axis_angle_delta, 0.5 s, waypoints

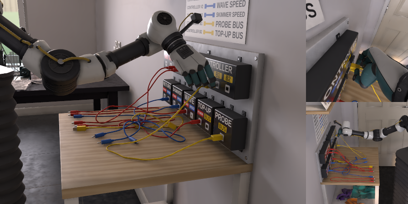R 459 -676 189, 42 -24 -88, -48 -88 1, 3, tips 15 34 106, 19 60 109, 6 45 63, -10 43 56, -22 42 51. Base. Camera -252 -1156 373, 69 68 -26, 70 -71 1

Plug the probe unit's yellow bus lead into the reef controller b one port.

position: 1.3 -0.3 0.0; rotation: 0.43 0.17 0.89 0.2; gripper: 0.0; thumb: 0.5 2.4 -1.6; index: 0.5 -2.5 -2.1; middle: 0.0 0.0 0.0; ring: 0.0 -0.1 -0.1; little: 0.0 0.0 0.0
base: 0.0 0.0 0.0
